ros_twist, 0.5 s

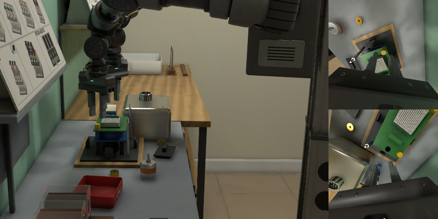R 587 -99 922, 0 0 -100, 55 83 0, 30. L 581 78 916, 0 0 -100, 93 -37 0, 31. Base. Camera 101 1509 1333, 18 -95 -26, -98 -19 2

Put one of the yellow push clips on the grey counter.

right_twist: {linear: {x: 0.000, y: 0.000, z: 0.000}, angular: {x: 0.00, y: 0.00, z: 0.00}}
right_gripper: {position: 0.030}
left_twist: {linear: {x: 0.001, y: -0.002, z: -0.059}, angular: {x: 0.02, y: 0.00, z: -0.02}}
left_gripper: {position: 0.031}
cmd_vel: {linear: {x: 0.000, y: 0.000}, angular: {z: 0.000}}
